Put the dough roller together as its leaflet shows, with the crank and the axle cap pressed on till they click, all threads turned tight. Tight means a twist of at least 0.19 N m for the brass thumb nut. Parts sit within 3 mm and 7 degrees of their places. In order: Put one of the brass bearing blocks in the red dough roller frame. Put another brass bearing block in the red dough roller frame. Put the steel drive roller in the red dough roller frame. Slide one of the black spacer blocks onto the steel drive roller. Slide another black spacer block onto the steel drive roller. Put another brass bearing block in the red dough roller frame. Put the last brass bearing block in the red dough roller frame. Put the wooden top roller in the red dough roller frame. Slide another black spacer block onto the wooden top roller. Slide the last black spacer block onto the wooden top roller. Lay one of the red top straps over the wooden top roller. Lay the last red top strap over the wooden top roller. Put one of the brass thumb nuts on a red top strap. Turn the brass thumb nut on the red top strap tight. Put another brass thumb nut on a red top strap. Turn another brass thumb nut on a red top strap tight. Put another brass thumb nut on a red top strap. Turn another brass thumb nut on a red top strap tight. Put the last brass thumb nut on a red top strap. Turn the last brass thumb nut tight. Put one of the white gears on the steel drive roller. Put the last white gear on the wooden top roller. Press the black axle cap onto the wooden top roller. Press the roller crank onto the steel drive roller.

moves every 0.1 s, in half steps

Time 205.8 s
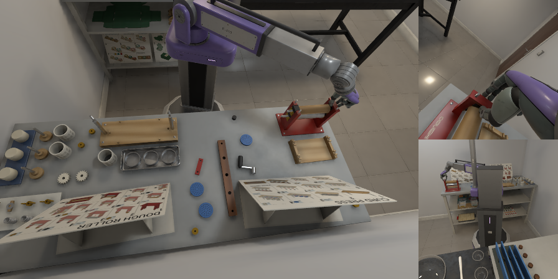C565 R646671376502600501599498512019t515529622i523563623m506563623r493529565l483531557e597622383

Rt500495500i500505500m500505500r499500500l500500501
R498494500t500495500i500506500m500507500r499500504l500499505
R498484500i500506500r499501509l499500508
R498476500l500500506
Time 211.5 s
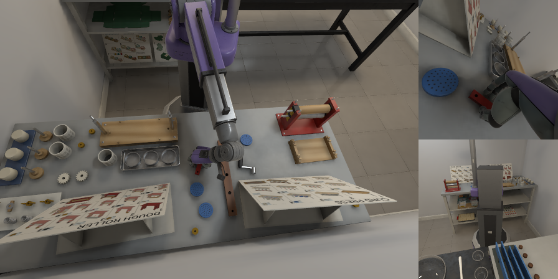C565 R496709312500600500403500523023t515530621i523570623m506567622r491531577l482532569e517654334

Rt500503500m500499500r500500499l501500500
R498502502t499494501m500503501r500501501l500501502
Rt499493501m500503501
Rt499492501m500504501
Rt500500501i500499500m500499501
Rt500502501i500498500m500497501
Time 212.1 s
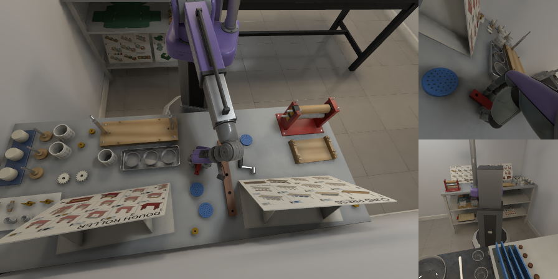C565 R496709312500600500403500523026t515528621i523570623m506568622r491532579l482533571e517654334

Rm500496500
Rt500504500i500497500m500495500
Rt500504500m500495500
Rt500504500i500497500m500495500
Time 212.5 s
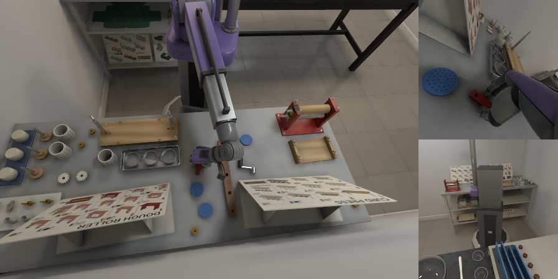C565 R496708312500600500403500523021t515529622i523566623m506563623r491532579l482533571e517653334

Rt500504500i500497500m500495500
Rt499500500i500497500m500500499
Ri500497500m500501500
Ri500497500
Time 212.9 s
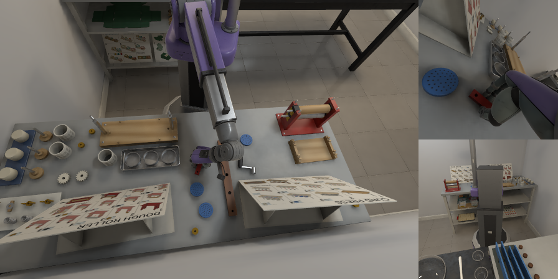C565 R496708312500600500403500523019t515529622i523563623m506562623r491532579l482533571e517653334

Ri500497500
Rt500505499i500500499m500498499r500499499l501500500
Rt501511497i500498499m500495498r500499496l501499497
Rt502516495i499495499m500493497l502499496
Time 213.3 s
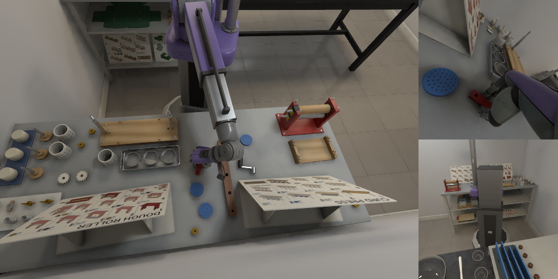C565 R496708312500600500403500523017t515529622i524562623m506561623r491531578l482532570e517653334

Rt502516495i499494498r500499496l502499496
Rt501515495m499493497r500499496l502499496
Ri499494498r500499496l501499496
Rr500499496l501499496
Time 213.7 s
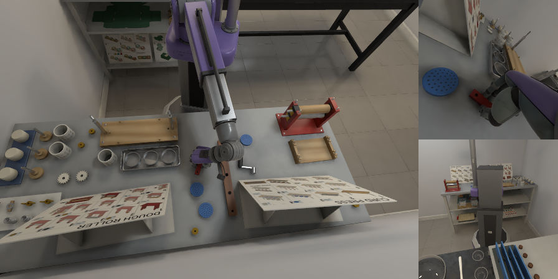C565 R496709312500600500403500523016t515531621i523562622m506561622r492530573l483531564e517654334

Rr500499496l501499496
R498500502r500499496l501500497
R500482502r500499496
R504462503502496498500r500499496l500501498
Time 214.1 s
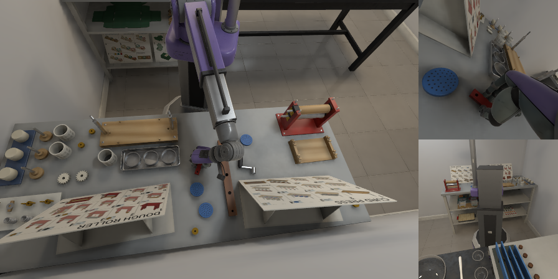C565 R496708312500600500403500523016t515531621i523562622m506561622r492529569l484530560e517653334

R522444505507484491500
R541440510514472486500r500500496l500501499
R563448515519458480500
R578460521522448475500
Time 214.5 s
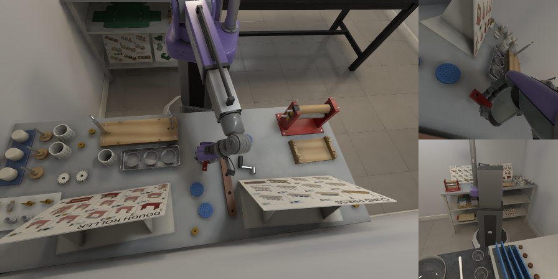C565 R504697314508599509400508505015t515531621i523562622m506561622r492528566l483531557e521642336

R585468526522442473500
R585474528522438473500i499493499r500500497
R586478532520436472500
R586480534518434472500
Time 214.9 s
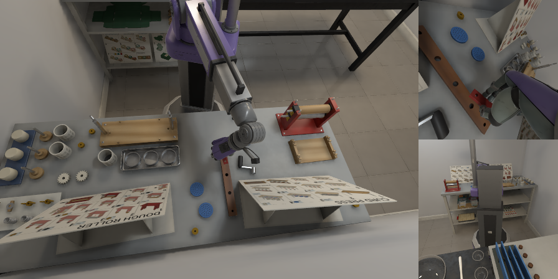C565 R523691320518594530410528465015t515531621i523562623m506561622r492528564l483531557e528634342

R584480536516434472500
R582478537514434472500
R579478539512434473500
R577476541509432475500
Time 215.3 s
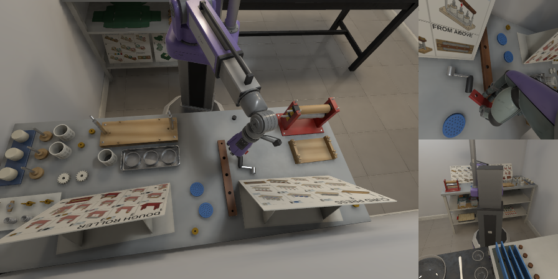C565 R538687327517587546438546436015t515531621i523562623m506561622r492528564l483531557e535629348

R573474542507432475500
R573472544507432475500
R570472546503432476500
R568472546501434476500
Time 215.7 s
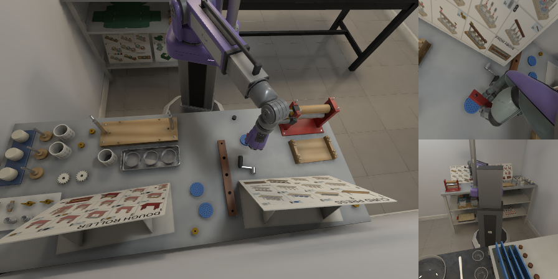C565 R554682336505583556483556419015t515531621i523562623m506561622r492528564l483531557e541625354

R564470547499432476500
R564470547497432475500
R562468547495432475500
R560468547493434475500
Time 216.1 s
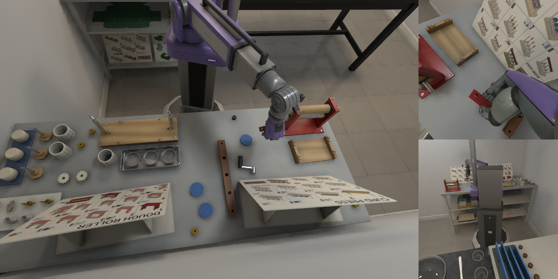C565 R569675346489584552537552423015t515531621i523562623m506561622r492528564l483531557e547620361

R560468549489432474500
R558466550487434474500t500514495
R556466550487436474500
R556466548485436474500
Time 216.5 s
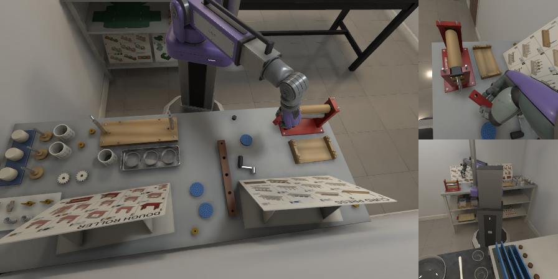C565 R580670354482590539573539444015t514531621i523561623m506561622r492528564l483531557e551616369

R556466550481436473500
R554466550479436473500
R550470547479442473500
R544476544481446475500
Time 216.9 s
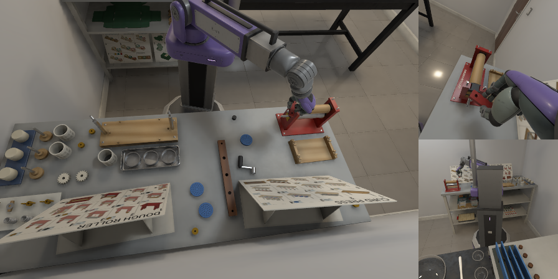C565 R593663364487598516598515485015t514531621i523561623m506561622r492528564l483531557e556613376

R539484540483454477500
R532490533485464480500
R523502523488474484500
R514510516491482489500t502514496
